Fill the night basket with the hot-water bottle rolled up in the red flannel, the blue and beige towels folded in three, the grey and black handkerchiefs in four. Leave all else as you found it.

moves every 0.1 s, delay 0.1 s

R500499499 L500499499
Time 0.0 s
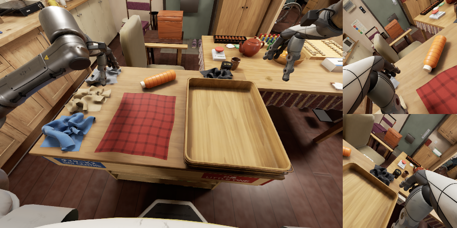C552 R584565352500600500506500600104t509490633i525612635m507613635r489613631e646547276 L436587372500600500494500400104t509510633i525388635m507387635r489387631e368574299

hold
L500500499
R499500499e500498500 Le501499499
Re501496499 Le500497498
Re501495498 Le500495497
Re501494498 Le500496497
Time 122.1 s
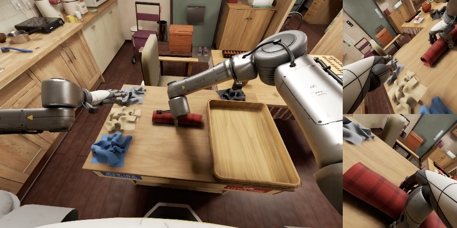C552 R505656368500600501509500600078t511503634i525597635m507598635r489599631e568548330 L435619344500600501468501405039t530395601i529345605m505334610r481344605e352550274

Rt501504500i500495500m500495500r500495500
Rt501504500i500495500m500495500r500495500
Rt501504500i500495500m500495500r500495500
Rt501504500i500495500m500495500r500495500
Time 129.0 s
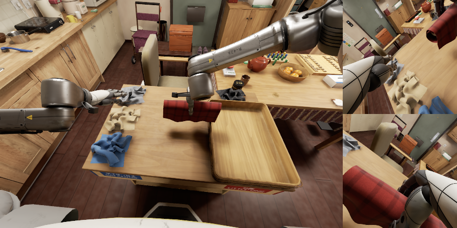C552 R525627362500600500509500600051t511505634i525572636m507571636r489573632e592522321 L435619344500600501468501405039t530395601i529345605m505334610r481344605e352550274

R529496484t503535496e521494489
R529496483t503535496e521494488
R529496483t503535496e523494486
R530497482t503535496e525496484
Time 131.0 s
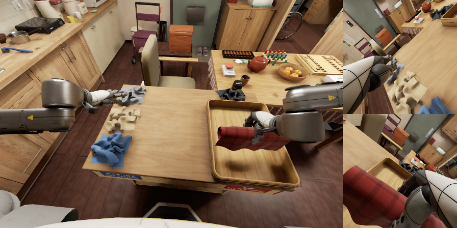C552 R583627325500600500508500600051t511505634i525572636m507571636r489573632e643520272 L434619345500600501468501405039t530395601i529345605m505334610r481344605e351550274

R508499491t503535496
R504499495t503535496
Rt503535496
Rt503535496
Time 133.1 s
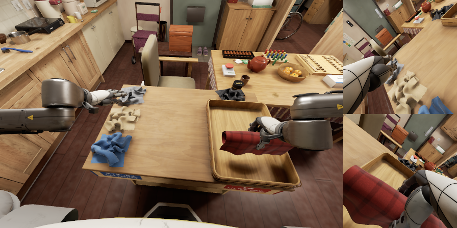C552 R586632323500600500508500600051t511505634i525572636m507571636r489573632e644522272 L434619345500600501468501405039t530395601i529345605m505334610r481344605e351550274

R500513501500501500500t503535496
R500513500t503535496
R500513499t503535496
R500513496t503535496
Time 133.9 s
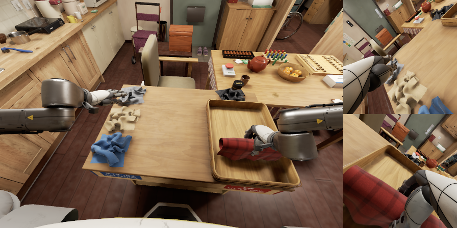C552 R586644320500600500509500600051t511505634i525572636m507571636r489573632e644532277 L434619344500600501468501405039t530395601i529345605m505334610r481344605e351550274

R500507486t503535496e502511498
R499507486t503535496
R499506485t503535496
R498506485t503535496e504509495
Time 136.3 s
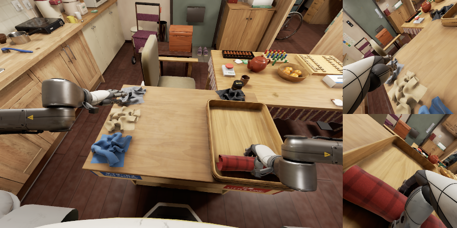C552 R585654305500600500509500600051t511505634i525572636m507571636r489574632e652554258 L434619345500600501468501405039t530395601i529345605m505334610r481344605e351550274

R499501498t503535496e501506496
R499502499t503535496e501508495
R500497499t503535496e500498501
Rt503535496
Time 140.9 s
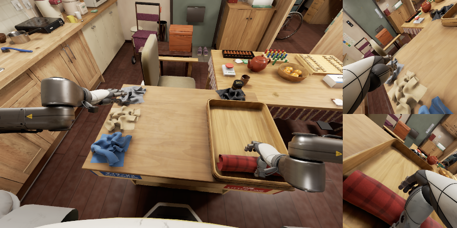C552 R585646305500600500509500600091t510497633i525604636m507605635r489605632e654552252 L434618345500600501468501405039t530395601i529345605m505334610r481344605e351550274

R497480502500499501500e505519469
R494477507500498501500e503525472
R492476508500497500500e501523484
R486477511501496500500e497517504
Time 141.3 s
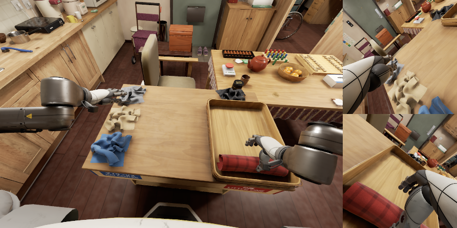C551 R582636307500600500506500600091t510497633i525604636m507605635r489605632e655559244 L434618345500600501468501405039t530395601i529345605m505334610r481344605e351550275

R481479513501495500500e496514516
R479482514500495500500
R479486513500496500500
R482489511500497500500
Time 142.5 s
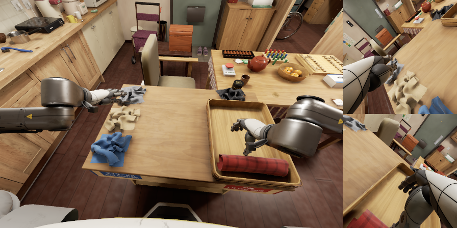C552 R567627317500600500495500600091t510497633i525604636m507605635r489605632e651571259 L434618345500600501468501405039t530395601i529345605m505334610r481344605e351550274

R500499499
Lt498508508i498505505m500506507r500501501
Lt491536528i493517516m499545525r500519515
Lt485573535i490530523m500596512r504575522
Lt483594523i491529519m502602469r507605486
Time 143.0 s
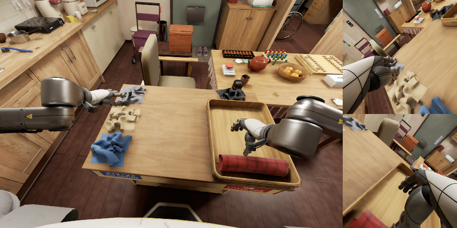C552 R567626317500600500495500600091t510497633i525604636m507605635r489605632e651570259 L434618345500600501468501405039t522431628i522362621m504389635r482375625e351550274

Lt487577505i495525513m503563449r507582448
Lt493544496m502520464r504533452
Lt497519496i499507503r501505480
Lm500501493r500500493
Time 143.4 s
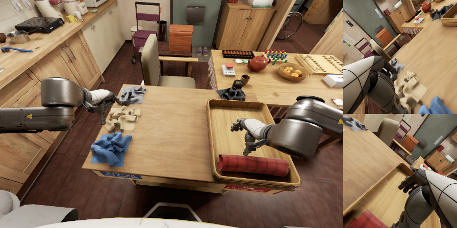C552 R567626317500600500495500600091t510497633i525604636m507605635r489605632e651570259 L434618345500600501468501405072t509508634i517387634m507453585r489457576e351550274

hold
Rt500499500i499501500m499495499r500499500 Lm500500497
Rt499497500i496504500m498475493r499482498
Rt499495500i494506499m499451473r499453483
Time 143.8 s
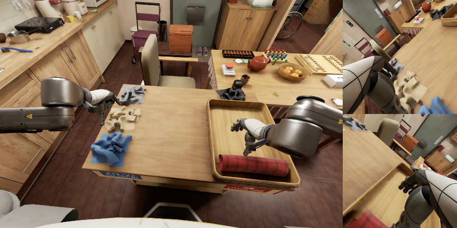C552 R567626317500600500495500600089t510496633i523607636m506595633r488599631e651570259 L434618345500600501468501405074t509510633i516388634m507453580r489457572e351550274

Rt499494500i493505499m501453455r500444457
Rm501473456r501464449
Rm501492475r502487462
hold
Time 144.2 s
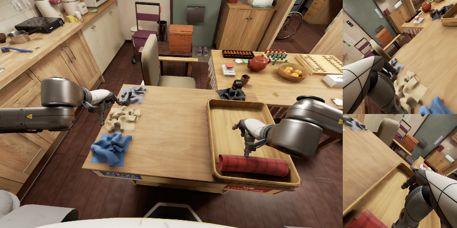C552 R567626317500600500495500600073t509490633i516612634m506547583r489544578e651570259 L434618345500600501468501405074t509510633i516388634m507453580r489457572e351550274

Rm500500497r501500494
hold
Ri500501500m500500499
hold
R496499499t501506501i500497501 L498499498500501500500t501495501i500507501
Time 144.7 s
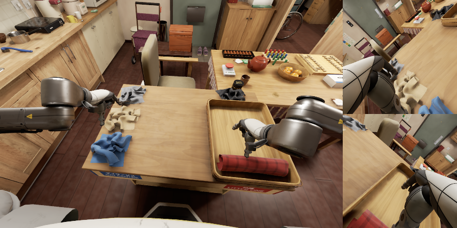C552 R567626317500600500495500600073t509490633i516611635m506547580r490544572e651570259 L434618345500600501468501405074t509510633i516388634m507453580r489457572e351550274

R489499499t502509501i500494501 L495499496500503500500t501491501i500511501
R480499500t502511501i500491501 L492500493500505500500t502489501i500512501
R473499501t502511500i500490500 L489500491500507500500t502490500i500510500
R467500501t502510500i500490500e473539534 L487500490500509500500t502491500i500510500
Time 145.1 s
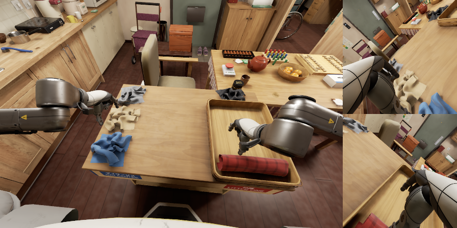C552 R560626317499600500495500600055t511503634i516601636m506547580r490544572e646578267 L431618342500600501462500408054t511498634i516402636m507453580r489457572e350546270

R460500501500499499500t502510500i500490500e462554536 L484501488500511500500t502491500i500510500
R456499501t502510500i500490500e454551540 L483502486500512500500t502490500i500510500
R455499501500499500500t502510500i500491500e455528545 L484502485500512500500t502490500i500505500
R455500500t500499500i500495500e459503551 L485502486499512500500t502491500i500505500
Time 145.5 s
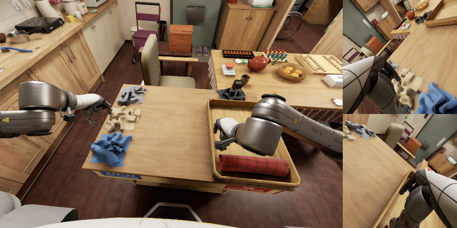C552 R541627318500600500494500600036t513516634i516588636m506547580r490544572e628597284 L424619337500600501446501416036t513486634i516414636m507453580r489457572e349537261

R455500500t500506499i500494499m500500499r500500499e459487555 L486503486499513500500t500499500i500504500r500500499
R456499500500499500500t500498500i500498500m500499500e457480554 L488504486500513499500t500489498i501516497m500500498r500500497
R456499500t500502500i500497500e455477550 L489504485500513500500t500502500i500502500m500500501r500500499
R456499500i500497500e452474546 L490504485500513500500t500499500m500500501r500500501
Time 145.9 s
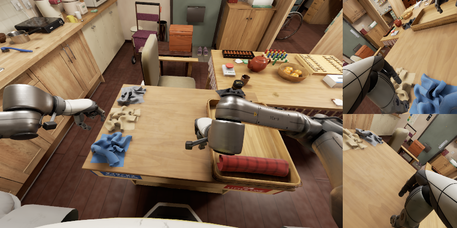C552 R522627318500600500493500600032t513517634i516583636m506547580r490544571e608590307 L419621331500600501431500428023t514478633i517425634m507453579r489457570e349530255

R456499499500499500500t501513499i501486498m500500498r500500498e450471541 L491504485500513500500m500500501
R457500499t500501500i499500500m500501500r499500500e449470535 L492505485499513500500
R457500499t500501500i500502500r500500501e447469530 L494506484499513501500
R456502498500499501500t499496500i499506500e447467526 L496507484500513501500
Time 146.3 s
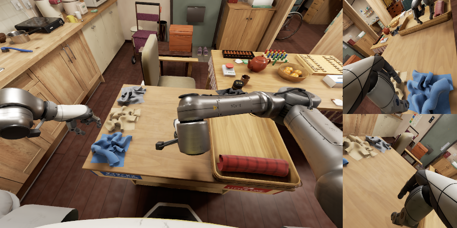C552 R502627318501600500492500600026t514521634i516579635m506547580r489544571e585577323 L415624325500600500418500443028t514480634i517419636m507453580r489457571e350526252

R457504496e447466521 L496508485500514500500
R457505494t500499500e445466516 L496509485499514500500
R458507493499499500500e444468510 L497511485499513500500
R458509493500498500500e447479504 L497512485500513500500
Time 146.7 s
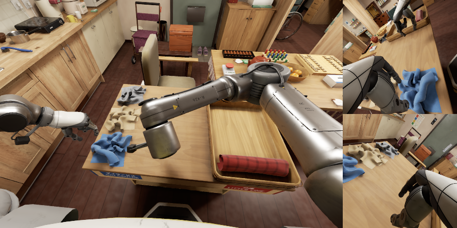C552 R483630316501600500491500600029t514520634i516581635m506547580r490544571e560562330 L413629319500600500408500460028t514480634i517419636m507453580r489457571e350526252

R459511492e455498499 L497513485500514500500
R461511491500499501500 L498513485500513501500
R463511491 L499514487500512501500
R466510491500499501500 L499513488500511500500
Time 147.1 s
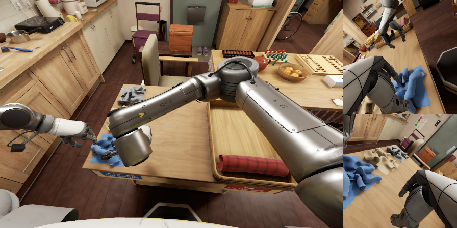C552 R466636313501600500490500599029t514520634i516581635m506547580r490544571e541564328 L412635313500600501402500479028t514480634i517419636m507453580r489457571e350528254

R471509492 L500511489500510500500
R478507493 L500508491499508501500
R485505495 L500505494500505501500
R491503497 L501503496500503500500
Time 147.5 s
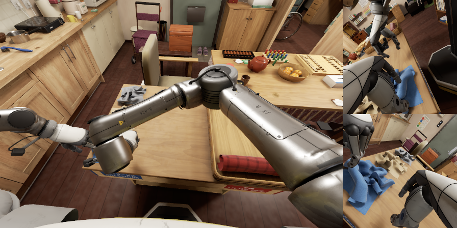C552 R455639310501600500489500599029t514520634i516581635m506547580r490544571e531567325 L411639309500600500400500491028t514480634i517419636m507453580r489457571e350531256

hold
hold
hold
hold
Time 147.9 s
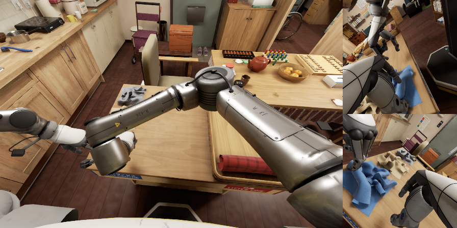C552 R454640310500600500489500599029t514520634i516581635m506547580r490544571e530567325 L411639309500600500400500492028t514480634i517419636m507453580r489457571e350531256

hold
R502499499
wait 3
L503502499500502500500
L506504498500503500500
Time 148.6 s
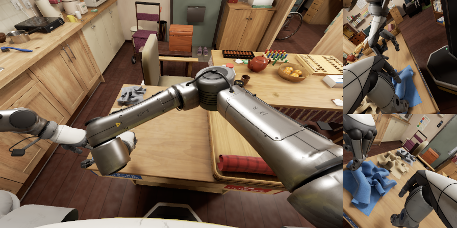C552 R454640310500600500489500599029t514520634i516581635m506547580r490544571e531567325 L411640309500600500400500492028t514480634i517419636m507453580r489457571e350532256

L508506498500504501500
L509508498500505501500
L510512498500505500500
L510514498500504500500
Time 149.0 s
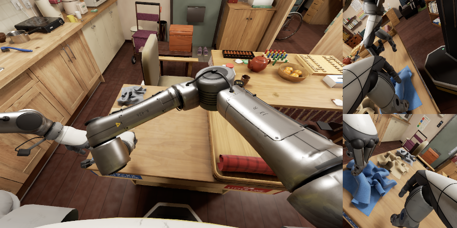C552 R454640310500600500489500599029t514520634i516581635m506547580r490544571e531567325 L414643309500600500400500499028t514480634i517419636m507453580r489457571e349536260

L508516498500503500500
L506516498
L505516498
L504515499
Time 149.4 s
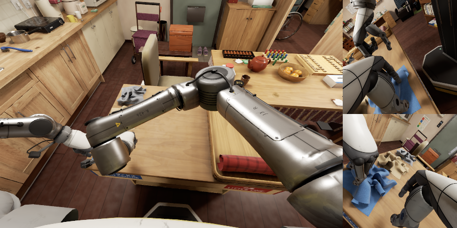C552 R454640310500600500489500599029t514520634i516581635m506547580r490544571e531567325 L417651308500600499400500502028t514480634i517419636m507453580r489457571e350542264

L503513499
L502510498
L501508499
L502505499
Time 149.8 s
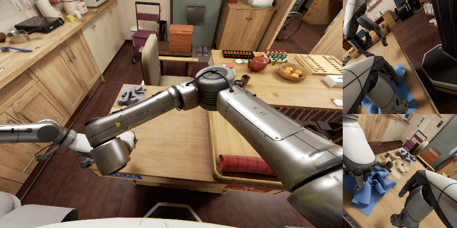C552 R454640310500600500489500599029t514520634i516581635m506547580r490544571e531567325 L418656308500600499400500502028t514480634i517419636m507453580r489457571e350546266

L502502499
hold
Li500498500
hold
Lt500498500i499501500
Lt501495500i500504500
L501501499
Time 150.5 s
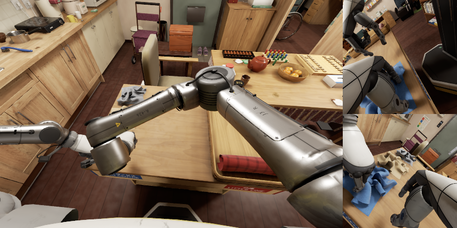C552 R454640310500600500489500599029t514520634i516581635m506547580r490544571e531567325 L418657308500600500400500502026t514479634i516420635m507453580r489457571e350547266

Lt501496500i500505500
Lt501496500
Li500505500
Lt501496500i500505500
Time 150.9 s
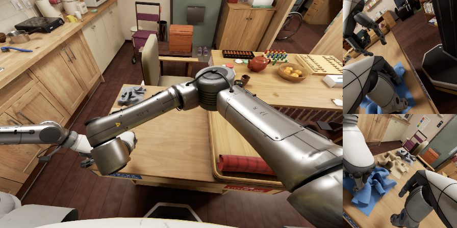C552 R454640310500600500489500599029t514520634i516581635m506547580r490544571e531567325 L418657308500600500400500502020t514475634i516423635m507453580r489457571e350547266

Li500505500
L500502499t501496500i500506500
Li500506500
L499501499t500496500i500507500
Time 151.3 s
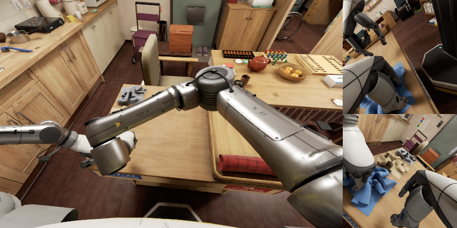C552 R454640310500600500489500599029t514520634i516581635m506547580r490544571e530567325 L418657308501600500400501502015t515471634i516426636m507453580r489457571e349547266

Lt501496500i501507499
Li501508499
Lt501497500i501507500
Lt500496500
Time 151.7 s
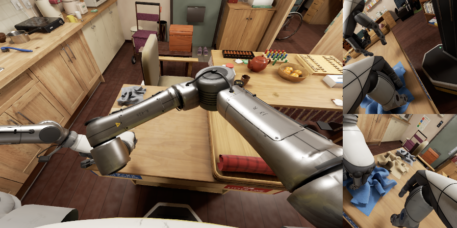C552 R454640310500600500489500599029t514520634i516581635m506547580r490544571e531567325 L418657308500600500400500502008t516467634i517434635m507453580r489457571e350547266

Li501505500
Lt501496500i501507499
Lt501496500i501507499
Lt501496500i501506500
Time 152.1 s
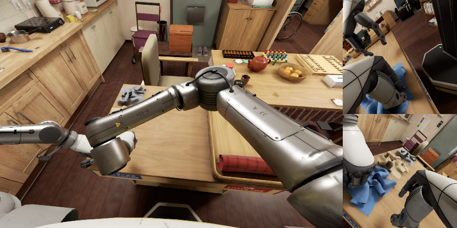C552 R454640310500600500489500599029t514520634i516581635m506547580r490544571e530567325 L418657308500600500400500502000t516463634i518440636m507453580r489457571e349547266

Lt501495500
Lt501495500i501506499
Lt501494500i501506498
Lt501491497i501510496m500500499r500500499
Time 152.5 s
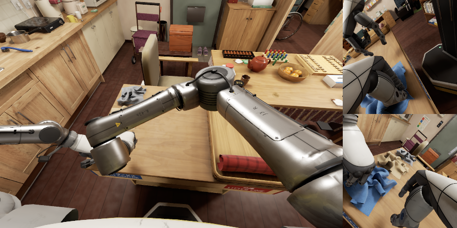C552 R454640310500600500489500599029t514520634i516581635m506547580r490544571e531567325 L418657309500600500400500502000t517461635i518443636m507453580r489457571e350547266

Lt503476490i504524489m500500497r500500497
Lt504464482i507536480m500500496
Lt505461480i508538477r500500497
Lt505461480m500500497r500500497
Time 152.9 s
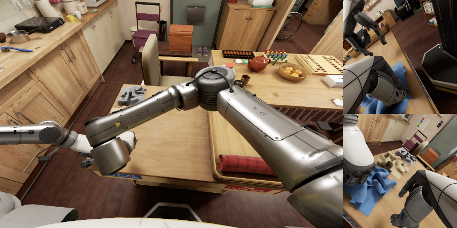C552 R454640310500600500489500599029t514520634i516581635m506547580r490544571e531567325 L418657308500600500400500502000t517460635i518445635m507453577r489457569e350547266

Lt505461480m500500497r500500497
Lt505461480m500500497r500500497
Lt505461480m500500497r500499497
Lt505461480m500500497r500499497
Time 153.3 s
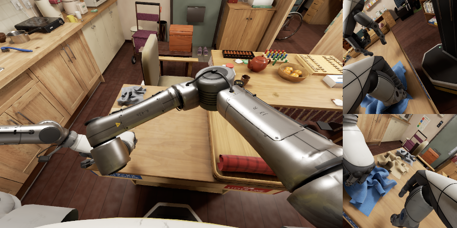C552 R454640310500600500489500599029t514520634i516581635m506547580r490544571e531567325 L418657308500600500400500502000t517460635i518445635m507453573r489457565e350547266

Lt505461480m500500497r500499497
Lt505461480m500500497r500499498
Lt505461480m500499498
Lt505461480m500499498r500498499
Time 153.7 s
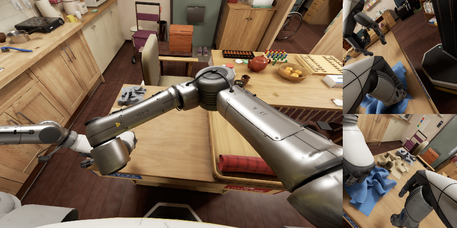C552 R454640310500600500489500599029t514520634i516581635m506547580r490544571e531567325 L418657308500600500400500502000t517460635i518445635m507453569r489455561e350547266

Lt505461480m500499499
Lt505461480
Lt505461480
Lt505461480
Lt505461480
Lt505461480
Lt505461480
Lt505461480
Lt505461480
Lt505461480
Lt505461480
Lt505461480
Lt505461480
Lt505461480
Lt505461480
L501499498t505461480
L501496498t505461480
L500492499501499500500t505461480
L499489499t505461480
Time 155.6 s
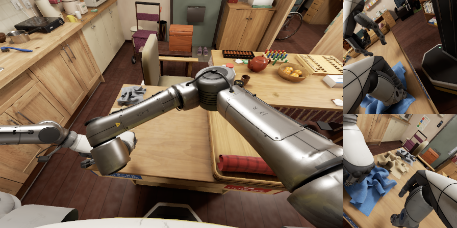C552 R454640310500600500489500599029t514520634i516581635m506547580r490544571e531567325 L418656308500600500400500502000t517460635i518445636m507452568r489453560e350545265

L498487498500498500500t505461480
L498485498500498500500t505461480
L497485499500498500500t505461480
L495485499500498500500t505461480
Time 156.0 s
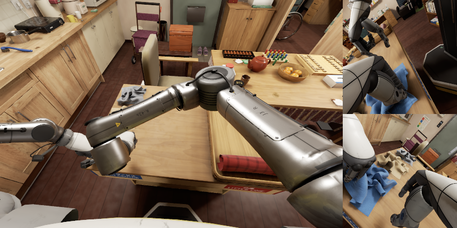C552 R454640310500600500489500599029t514520634i516581635m506547580r490544571e531567325 L417651308500600500400500499000t517460635i518445635m507452568r489453560e349540262

L495486498500498500500t505461480
L494486498t505461480
L493486499500499500500t505461480
L492487499500498500500t505461480
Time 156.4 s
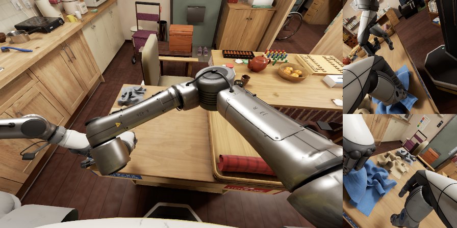C552 R454640310500600500489500599029t514520634i516581635m506547580r490544571e531567325 L414645308500600501400500497000t517460635i518445635m507452568r489453560e349535258

L491488499t505461480
L490488499500499500500t505461480
L490489499500499500500t505461480
L490490499500499500500t505461480
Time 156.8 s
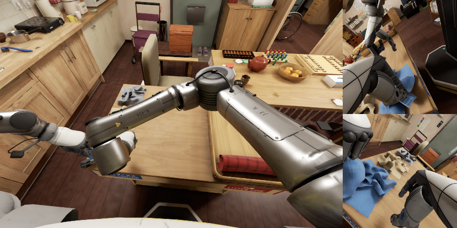C552 R454640310500600500489500599029t514520634i516581635m506547580r490544571e531567325 L409640308500600501400500495000t517460635i518445635m507452568r489453560e350530254

L489491499500499500500t505461480
L490491499t505461480
L492492499500499500500t505461480
L493494500t505461480
